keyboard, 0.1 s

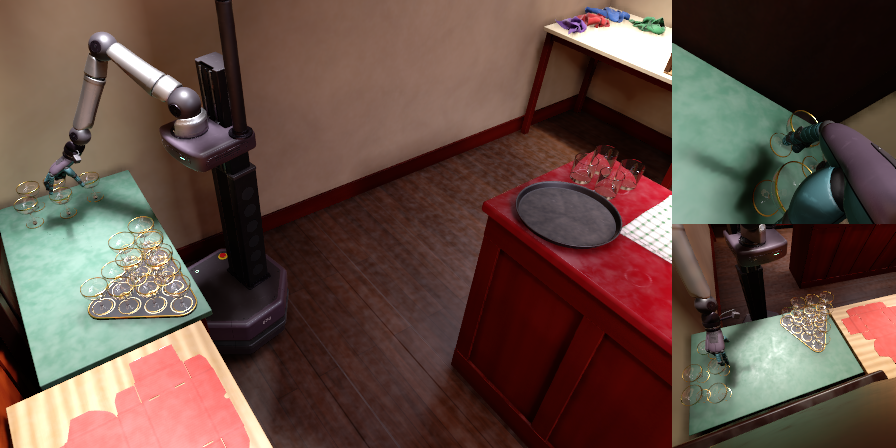R -1063 1308 1697, 1 100 0, -93 1 -37, 96, tips 15 -12 123, 24 106 124, 6 106 125, -10 40 66, -21 39 59. Base. Camera 1483, 0 66 75, 100 0 0

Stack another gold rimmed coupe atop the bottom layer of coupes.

> a13 f10 w8 q1
